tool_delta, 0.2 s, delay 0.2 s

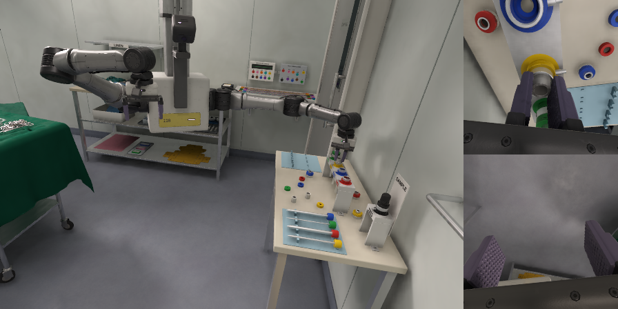R -271 280 850, 0 100 0, -94 0 -33, 94. L 530 497 1086, 1 100 -1, -87 1 49, 20. Base. Camera 1464, 3 43 90, 100 -7 0

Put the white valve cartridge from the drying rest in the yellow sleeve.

R500500500 L500500500500500500518
